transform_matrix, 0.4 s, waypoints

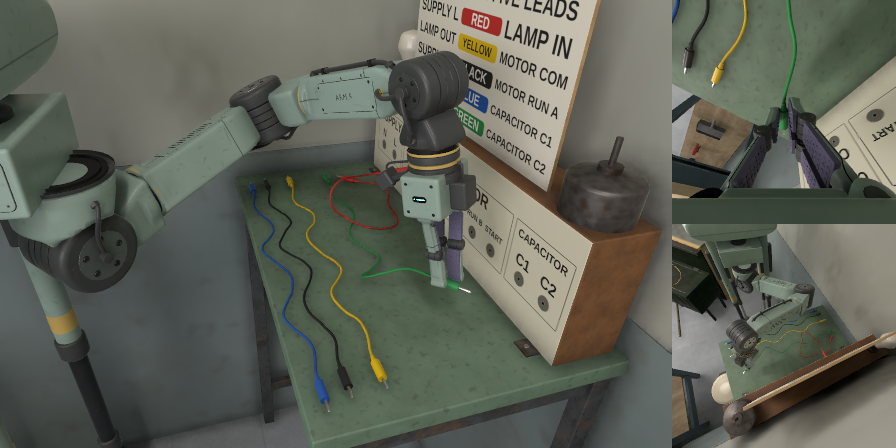R 704 -103 106, 14 -16 -98, 73 68 0, 11. Base. Camera 465 -607 504, 15 84 -52, 98 -17 1
matrix: -0.663 0.735 0.142 0.704 0.718 0.678 -0.155 -0.103 -0.210 -0.001 -0.978 0.106; gripper: 0.011
base: 0.000 0.000 0.000

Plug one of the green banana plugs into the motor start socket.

matrix: -0.931 0.305 0.200 0.721 0.297 0.952 -0.067 -0.067 -0.211 -0.002 -0.977 0.113; gripper: 0.000
